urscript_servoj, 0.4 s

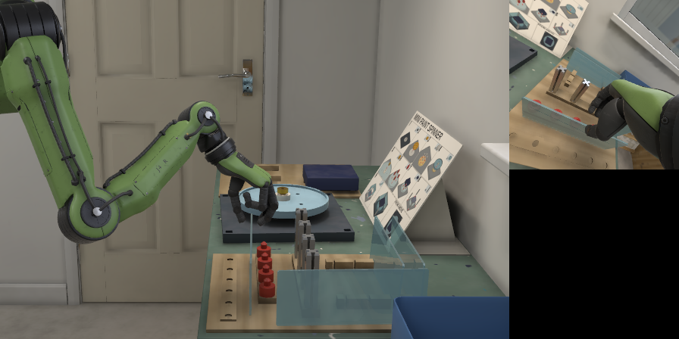R joints 4 24 123 -99 44, 456 -310 158, 0 1 -100, 77 -63 -1, 24, tips 15 27 124, 24 66 125, 6 67 125, -10 40 66. Torso joints 763. Base. Camera -264 -1444 627, 52 81 -27, 84 -54 1
servoj([0.0689, 0.4250, 2.1423, -1.7238, 0.7639])
rq_move(191)
set_thumb([0.015, 0.027, 0.124])
set_index([0.024, 0.066, 0.125])
set_middle([0.006, 0.067, 0.125])
set_ring([-0.010, 0.040, 0.066])
set_torso([0.763])
set_base([0.000, 0.000, 0.0000])

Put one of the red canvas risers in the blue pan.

servoj([0.0426, 0.4179, 2.1154, -1.6622, 0.7498])
set_index([0.023, 0.066, 0.125])
set_base([0.000, 0.000, 0.0002])
